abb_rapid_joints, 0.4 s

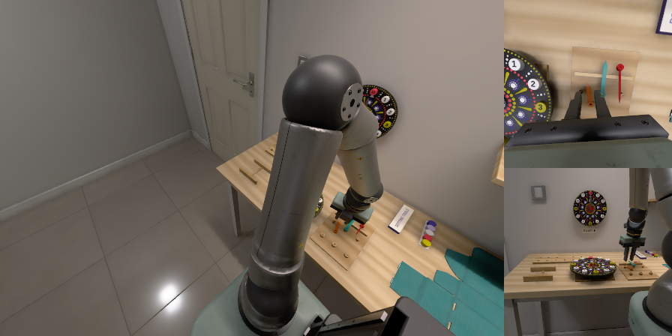R joints 49 19 -49 137 42 26 -53, 31 -376 59, 4 -18 -98, -98 -19 0, 23. Torso joints 459. Base. Camera -7 97 672, 53 -46 -72, -66 -76 0
MoveAbsJ [49.0,19.0,-48.5,136.6,41.8,26.1,-52.9], vmax, fine, tool0;
g_MoveTo 23.3;
Set_torso [459.2];
Set_base [0.0,0.0,0.0];

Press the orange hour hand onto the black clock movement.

MoveAbsJ [44.0,22.8,-54.6,133.5,30.2,37.6,-44.8], vmax, fine, tool0;
